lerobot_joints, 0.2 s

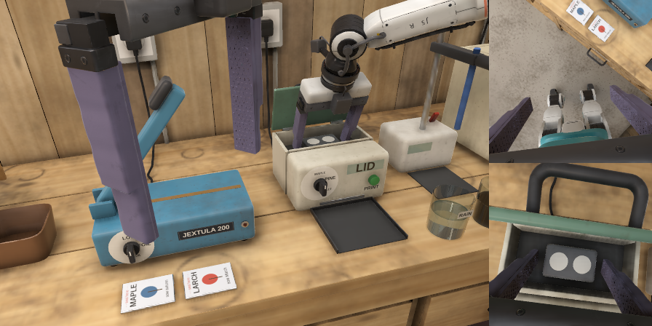R joints -33 109 17 96 -95 61 -115, 469 -557 95, 24 -25 -94, -71 -71 0, 104. L joints 128 6 -92 83 -53 96 -102, 372 -34 326, 0 0 -100, 0 -100 0, 128. Torso joints 389. Camera 200 161 482, 48 -72 -50, -85 -53 -5
{"right_j1.pos": -33.3, "right_j2.pos": 108.7, "right_j3.pos": 16.7, "right_j4.pos": 96.2, "right_j5.pos": -94.9, "right_j6.pos": 61.2, "right_j7.pos": -115.2, "right_grip.pos": 81, "left_j1.pos": 127.7, "left_j2.pos": 6.2, "left_j3.pos": -92.5, "left_j4.pos": 83.4, "left_j5.pos": -52.9, "left_j6.pos": 95.7, "left_j7.pos": -101.5, "left_grip.pos": 100, "t1.pos": 388.9}

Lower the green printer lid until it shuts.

{"right_j1.pos": -27.5, "right_j2.pos": 108.0, "right_j3.pos": 16.2, "right_j4.pos": 97.4, "right_j5.pos": -94.0, "right_j6.pos": 66.0, "right_j7.pos": -116.4, "right_grip.pos": 81, "left_j1.pos": 127.7, "left_j2.pos": 6.2, "left_j3.pos": -92.5, "left_j4.pos": 83.5, "left_j5.pos": -52.9, "left_j6.pos": 95.7, "left_j7.pos": -101.5, "left_grip.pos": 100, "t1.pos": 389.0}
